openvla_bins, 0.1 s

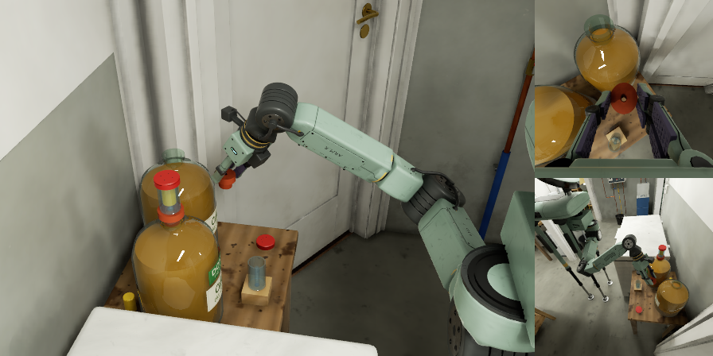R -87 -15 1183, -43 46 78, 68 -41 61, 41. Base. Camera 945, 0 -82 -57

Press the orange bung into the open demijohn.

118 115 121 127 130 129 68 128 128 128
